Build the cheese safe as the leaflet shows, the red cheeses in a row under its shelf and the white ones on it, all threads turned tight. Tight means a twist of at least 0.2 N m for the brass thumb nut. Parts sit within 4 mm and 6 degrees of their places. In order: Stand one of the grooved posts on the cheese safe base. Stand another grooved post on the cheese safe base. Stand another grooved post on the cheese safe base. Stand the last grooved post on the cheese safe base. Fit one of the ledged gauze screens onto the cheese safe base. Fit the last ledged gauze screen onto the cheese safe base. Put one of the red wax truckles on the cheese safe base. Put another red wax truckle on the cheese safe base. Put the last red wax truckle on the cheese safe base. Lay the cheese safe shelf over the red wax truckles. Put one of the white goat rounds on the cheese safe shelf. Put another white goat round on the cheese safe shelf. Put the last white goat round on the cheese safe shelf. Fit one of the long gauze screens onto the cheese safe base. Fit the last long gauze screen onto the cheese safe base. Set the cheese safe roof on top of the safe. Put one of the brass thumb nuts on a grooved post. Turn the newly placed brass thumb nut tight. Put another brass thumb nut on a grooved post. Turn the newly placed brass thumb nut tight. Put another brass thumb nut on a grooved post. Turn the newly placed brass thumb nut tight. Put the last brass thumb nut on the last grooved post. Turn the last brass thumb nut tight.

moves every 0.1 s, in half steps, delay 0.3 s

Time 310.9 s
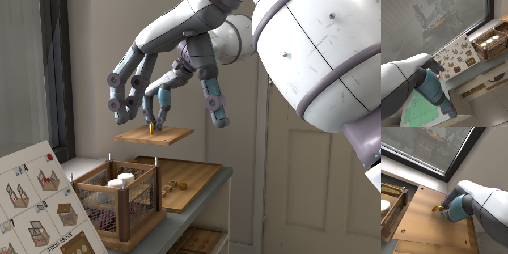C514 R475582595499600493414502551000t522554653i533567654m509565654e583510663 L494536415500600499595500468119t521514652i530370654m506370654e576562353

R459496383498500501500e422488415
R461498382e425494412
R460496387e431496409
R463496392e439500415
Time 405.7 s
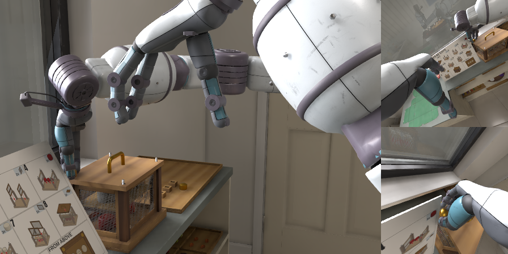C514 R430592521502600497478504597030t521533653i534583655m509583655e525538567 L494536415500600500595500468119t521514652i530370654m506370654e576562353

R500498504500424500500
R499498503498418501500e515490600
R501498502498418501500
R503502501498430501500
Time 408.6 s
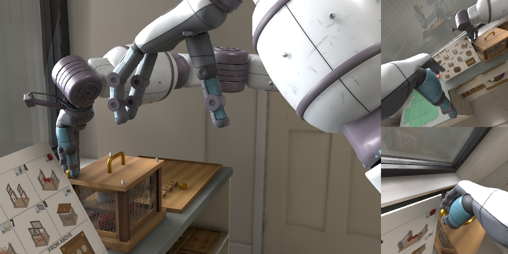C514 R430592521502600497477504597014t514540652i534574654m508575653e525537568 L494536415500600500595500468119t521514652i530370654m506370654e576562353

Rt509510498i498494498m500495498
Rt499500500i500499500m500499500
Rt500499500i500501500m500501500
Rt500499500
Ri500501500m500501500
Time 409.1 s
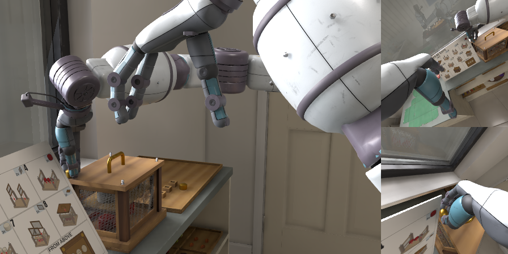C514 R430592521502600497477503597014t514540652i535575654m508575654e525537568 L494536415500600500595500468119t521514652i530370654m506370654e576562353

Rt501499500i500501500
Rt501496500i500504500m500504500
Rt501495500i500504499m500504499
Rt501497500m500504499
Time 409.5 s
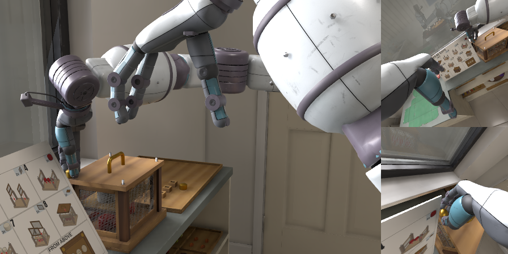C514 R430592521502600497478504597018t513538652i535577655m508577654e525537568 L494536415500600500595500468119t521514652i530370654m506370654e576562353

Rt502499500i499502500m500501500
R501490502t504500501m500501501
R501470502t505500501i499501501
R509452511500494500500t505499501
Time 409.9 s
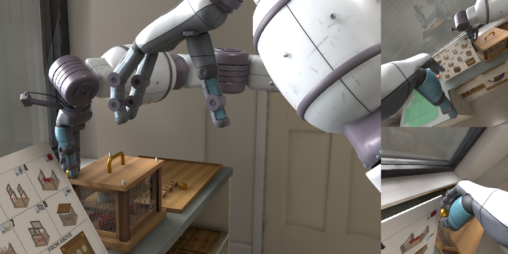C514 R430592521502600497478504597026t514534652i535581654m508582653e525537567 L494536415500600500595500468119t521514652i530370654m506370654e576562353

R525446529500484500500
R541454552500472500500e517448616
R554470575500460500500t501500500e532422647
R566482588499452498500i500501500e548424660
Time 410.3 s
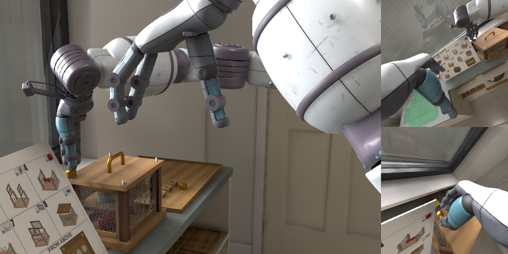C514 R432584523502600497472503596028t520534653i534582655m508582654e525533574 L494536415500600500595500468119t521514652i530370654m506370654e576562353

R573490594498446496500e560454670
R575494595499442498500e569482669
R573498594499438498500e581498666
R569500589499438498500e589506654
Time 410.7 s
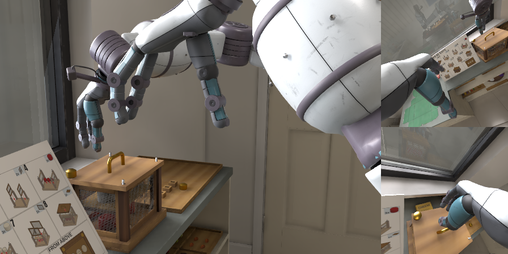C514 R445579540502600499442502581028t521534653i534582655m508582654e534519607 L494536415500600500595500468119t521514652i530370654m506370654e576563353

R565500586497438499500e593508637
R564504584498438496500t500499500m501501500
R564498582499438498500
R563502580497438499500
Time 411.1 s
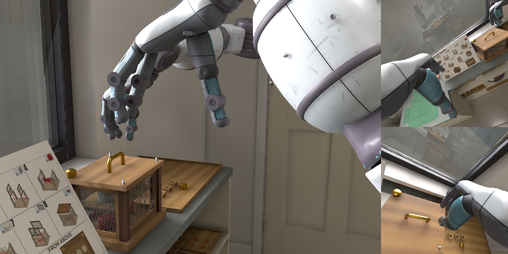C514 R458579557502600500415502553028t521534653i534583655m508582654e547519632 L494536415500600500595500468119t521514652i530370654m506370654e576563353

R561502581497438499500e611532597
R561504581497438499500e608530585
R561508581497438499500e608534575
R558518580499438498500e598540561
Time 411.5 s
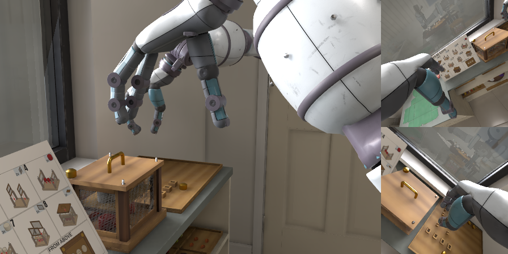C514 R473579577503600501400503504030t521533653i534583655m509583654e575525662 L494536415500600500595500468119t521514652i530370654m506370654e576562353

R558530578499438498500e592542551
R554548575497440499500i500501500m500501500
R548568569497440499500
R540590557499438498500
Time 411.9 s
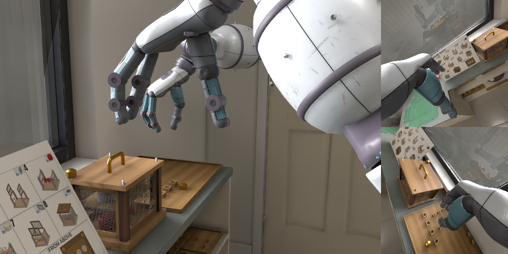C514 R486582593503600503409504459030t521533653i534583655m509583654e596533676 L494536415500600500595500468119t521514652i530370654m506370654e576563353

R528606543501440497500e516554508
R518616527501442497500t501499500e496552500
R508616514499448498500e479554491
R502604506499458498500e476550488
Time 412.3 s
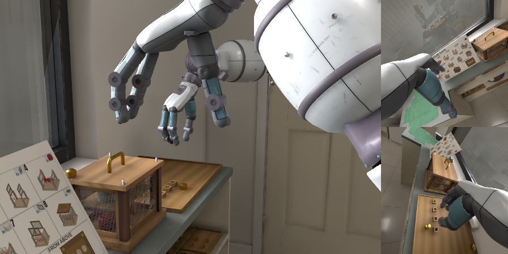C514 R494596605502600503432503427030t521533653i534584655m509584654e606542680 L495536415500600500595500468119t521514652i530370654m506370654e576562353

R503586501501468497500e476540488
R503560501502478499500e479522491
R500528500e490510496
hold
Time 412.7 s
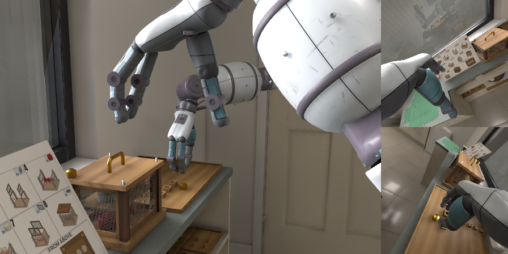C514 R496620607502600503462503408031t522532653i534584655m509584654e603553679 L494536415500600500595500468119t521514652i530370654m506370654e576562353

R500500500500500500500
hold
hold
hold
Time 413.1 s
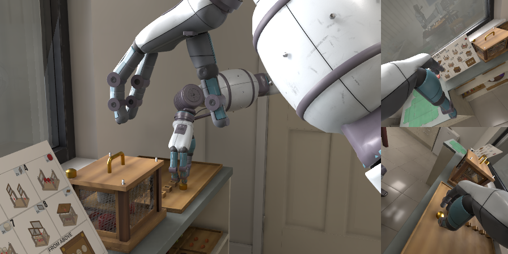C514 R496625607502600504468504405031t522532653i534584655m509584654e601557678 L494536415500600500595500468119t521514652i530370654m506370654e576562353

hold
R500512500
R498526501
R498532501
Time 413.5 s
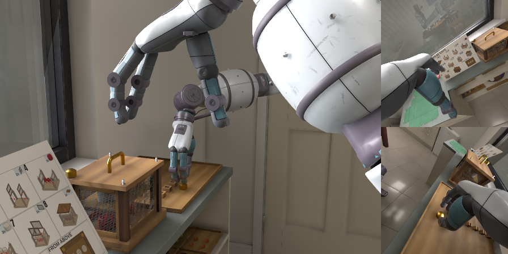C514 R496625607502600503468504405031t522532653i534584655m509584654e600557678 L494536415500600500595500468119t521514652i530370654m506370654e576562353

R498528501
R500518500
hold
hold
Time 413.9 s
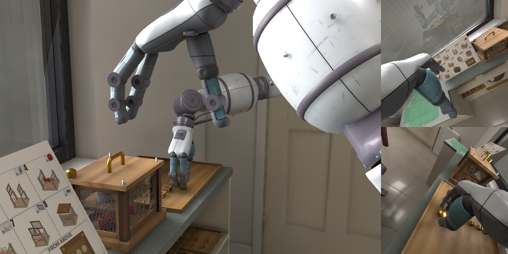C514 R496631607502600503468504405031t522532653i534584655m509584654e600560678 L494536415500600500595500468119t521514652i530370654m506370654e576562353

Rt500501500i500497500m500498500
Rt500505500i500494500m500495500
hold
Ri500494500m500495500
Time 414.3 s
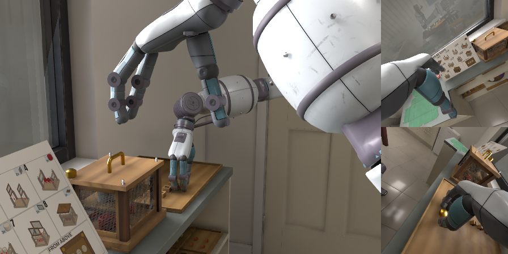C514 R496632607502600503468504405031t522532653i534584655m509584654e600560678 L494536415500600500595500468119t521514652i530370654m506370654e576562353

Rt500504500i500494500m500495500
Rt499500500i500499499m500495500
Rt500499500m500495500
Rt500502499i499497499m500499499
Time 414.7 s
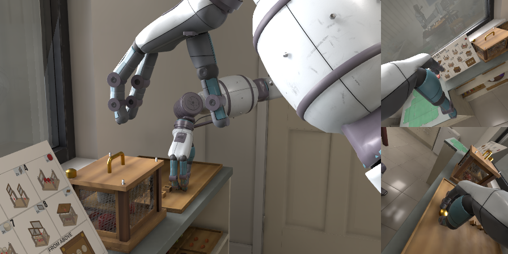C514 R496632607502600503468504405021t522536653i534577655m509578654e600560678 L494536415500600500595500468119t521514652i530370654m506370654e576562353

Rt501507499i499494500m499499499
hold
hold
R500496500m500498499
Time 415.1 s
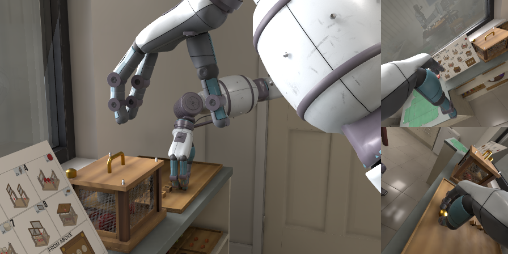C514 R496632607502600503468504405020t521535653i534576654m510575655e600560678 L494536415500600500595500468119t521514652i530370654m506370654e576562353

R500492500t501507498i499495498
R500484500
R500480500t501508498
R499484498
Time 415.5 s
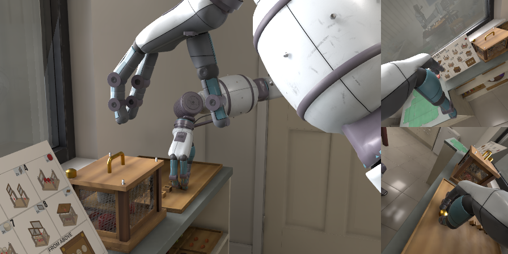C514 R496631607502600503468504405018t521537653i534575656m509575654e600560678 L494536415500600500595500468119t521514652i530370654m506370654e576562353

hold
Rt501509498i499494498m500497499
Ri499493498
hold
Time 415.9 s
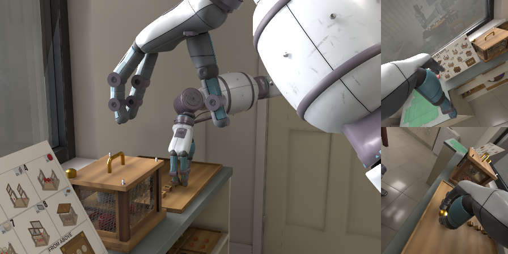C514 R496628607502600503468504405018t521537653i534575655m509575654e600559678 L494536415500600500595500468119t521514652i530370654m506370654e576562353

hold
R500474500500494500500e496484500
R500444500500488500500e491472499
R499412498500480500500e486468497
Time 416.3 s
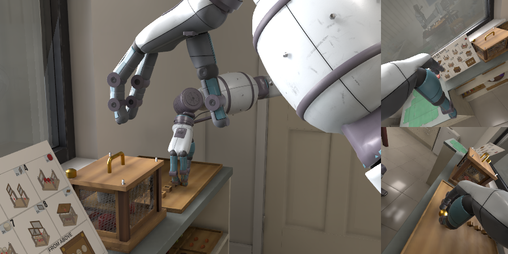C514 R496628607502600503468504405017t521537653i534575655m509575654e600559678 L494536415500600500595500468119t521514652i530370654m506370654e576562353

R500398494500472500500e477468492
R495382483500464500500e459460484
R490380470501458497500e439458473
R483392447501454497500e419460460
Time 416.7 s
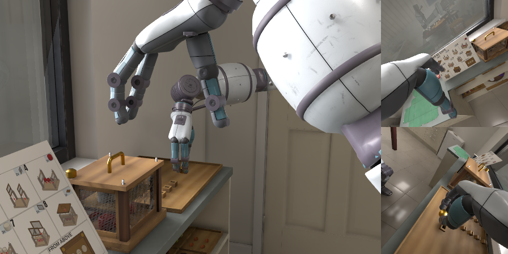C514 R496612607501600503482503402017t520537653i534575655m509575654e598553677 L494536415500600500595500468119t521514652i530370654m506370654e576562353

R474404424500452500500e408460449
R469436403501452497500t503510498e396472435
R463456388501452497500e388480420
R462480380502454499500e388488412
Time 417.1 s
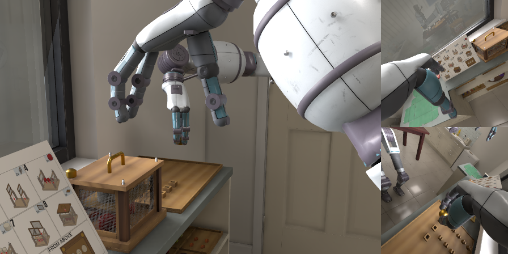C514 R492589597499600503515503401017t520537653i534574655m509575654e583544670 L494536415500600499595500468119t521514652i530370654m506370654e576562353

R462496380502456499500e394496405
R463506383500462500500e405498405
R466512395500468500500e420502410
R475522424500478500500e444508432
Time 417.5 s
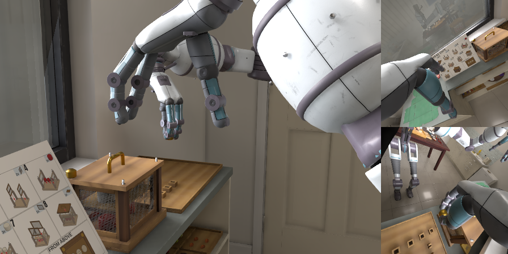C514 R484583572499600503548503412017t521537653i534575655m509575654e559541651 L494536415500600499595500468119t521514652i530370654m506370654e576562353

R486526454500488500500
R494522481501494502500
R498508496499498503500
hold
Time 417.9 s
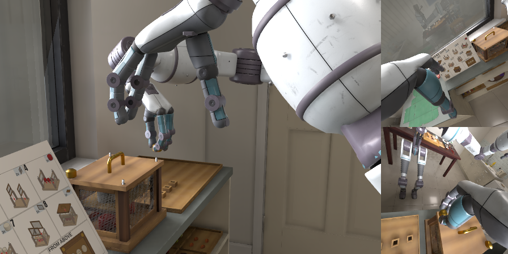C514 R479587555500600503563503422017t521537653i534575655m509575654e547543636 L494536415500600500595500468119t521514652i530370654m506370654e576562353

hold
hold
hold
Rt501509498i498492498m500498500
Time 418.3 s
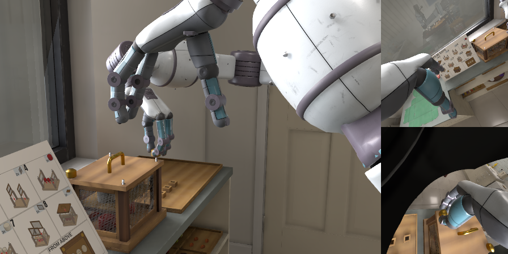C514 R478588554498600503563503423017t521537653i534575655m509575654e546543636 L494536415500600500595500468119t521514652i530370654m506370654e576562353

hold
R501500502
hold
hold
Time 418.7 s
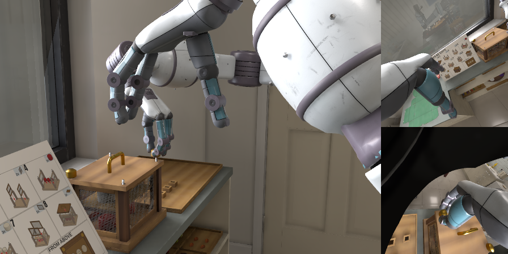C514 R478588554498600503563503423017t521537653i534575655m509575654e546543636 L494536415500600500595500468119t521514652i530370654m506370654e576562353

R500500500
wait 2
R502502499
R506504498
R504504498
R500504500
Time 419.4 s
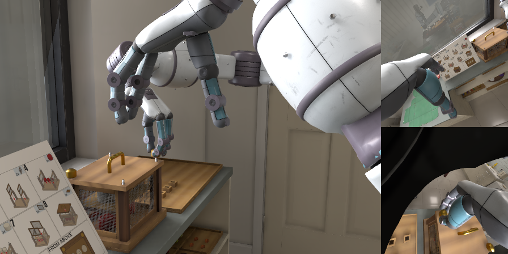C514 R479589554498600503563503423017t521537653i533575655m509575655e546544636 L494536415500600500595500468119t521514652i530370654m506370654e576562353

R500504500
R500506500
R500508500
R500510500500502500500
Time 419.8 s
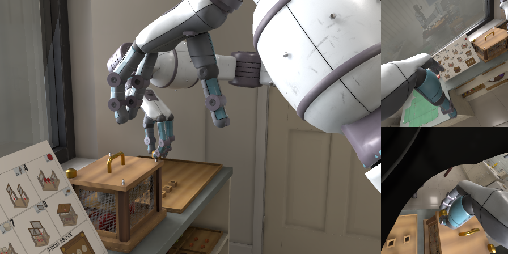C514 R479590554498600503563503423017t521537653i533575655m509575655e547544637 L494536415500600500595500468119t521514652i530370654m506370654e576562353

R499506503500516500500
R497504503500534500500e519496527
R497506503500556500500
R499504503500572500500e547492557
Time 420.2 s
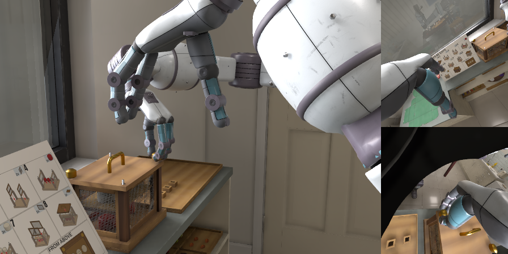C514 R479591554498600503562503421017t520537653i533574655m509575655e547545637 L494536415500600500595500468119t521514652i530370654m506370654e576562353

R500504504500586500500t504509498i499493497m500499499
R500504504498594501500e564476567
R501504502499592503500
R501504502499586503500
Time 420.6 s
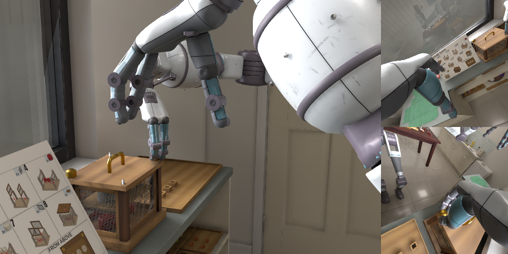C514 R479591554501600505514505401017t520537653i533574655m509575655e556543648 L494536415500600500595500468119t521514652i530370654m506370654e576563353

R502504499498578501500e544452534
R502504499498574501500
R501504502499572503500
R503504501501572502500
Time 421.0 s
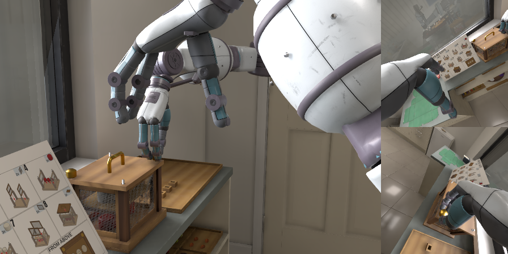C514 R479591554503600504452505413017t520537653i534574655m509575654e566534657 L494536415500600500595500468119t521514652i530370654m506370654e576562353

R502504499501572502500e499486498
R502504499501572502500e489516494 Le498502501
R500504500500576500500
R500504500500580500500
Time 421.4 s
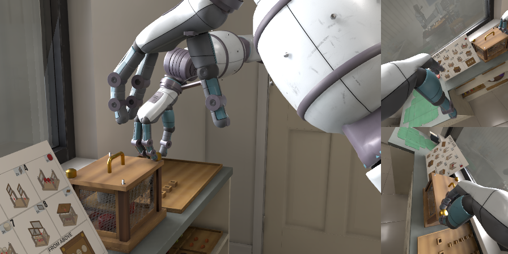C514 R479591554504600503414505449017t520537653i534574655m509575654e569526658 L494536415500600500595500468119t521514652i530370654m506370654e576562353

R500504500503586501500e459476456
R501504497504594500500
R501504497504598498500e439474430
R499504498502600499500
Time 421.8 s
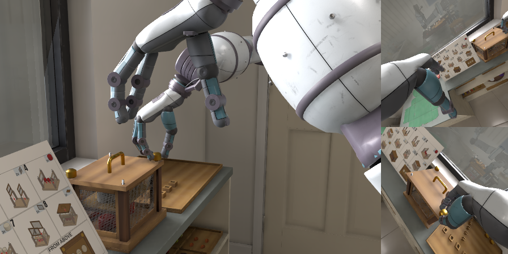C514 R479591554504600499400504506017t521537653i534574655m509575654e563526653 L494536415500600500595500468119t521514652i530370654m506370654e576563353

R499502498504600498500e435486414
R499504498504600498500e446442405
R499504498504600498500e458394387
R501502497504600498500e470382378
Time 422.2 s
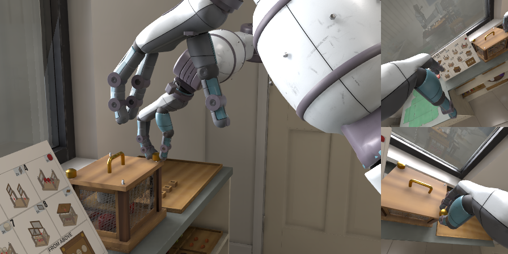C514 R479591554503600497430505571017t521537653i534574655m509575654e551523638 L494536415500600500595500468119t521514652i530370654m506370654e576563353

R499500498504594498500e474426398
R498500501504582498500e474480431
R499502503501566497500e480494452
R499502503501546497500e490484461
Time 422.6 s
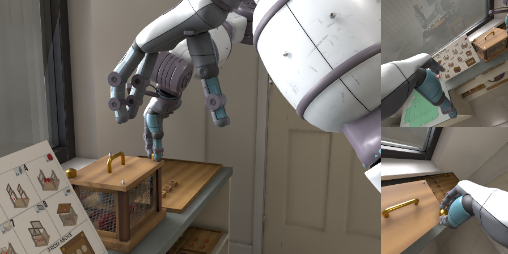C514 R479591554501600496485504599017t521537653i534574654m509576654e545506621 L495536415500600499595500468119t521514652i530370654m506370654e576562353

R500500500502528499500e497480471
hold
hold
hold
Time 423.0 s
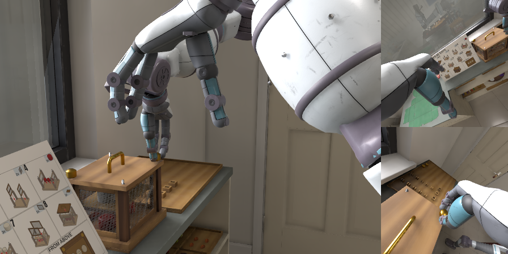C514 R479591554500600497529503596017t521537653i534574654m509576654e542500608 L494536415500600500595500468119t521514652i530370654m506370654e576563353

hold
Rt502505499i499496499m500499500
R500498500500496500500t500501500i500500501m500500501
R500498500500472500500t500499500i500501500m500501500
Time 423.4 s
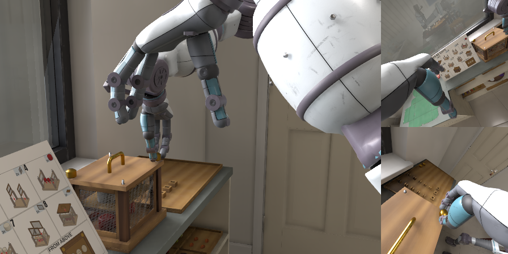C514 R479591554500600498530502595017t521537653i534574655m509576654e542500608 L494536415500600500595500468119t521514652i530370654m506370654e576563353

R500498500500444500500t500499500
R502498499500418500500t500499500i500501499m500501499e528476538
R502498499500402500500t500499500m500502500
R503498501498394501500t500495500i500505500m500506500e547484574
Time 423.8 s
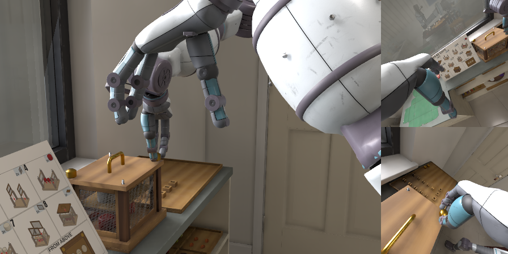C514 R478591554501600498516502599020t521536653i534576655m509577655e542499609 L494536415500600500595500468119t521514652i530370654m506370654e576563353

R501500502498392501500i499508500m500506500e554492586
R501498502498392501500t500498500e559500592
R501500502498392501500i500503500
R501500502496396502500t501501500e561528596
